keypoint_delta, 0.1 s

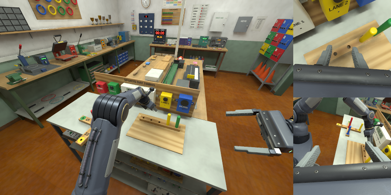R 291 304 236, -89 35 30, 20 -30 93, 110. L 50 547 622, 46 81 36, 61 1 -79, 48. Base. Camera 734, 0 59 81, 100 0 0

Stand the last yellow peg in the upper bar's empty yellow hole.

R500500500500500500500500500 L546512480502500490509500495 B500500500
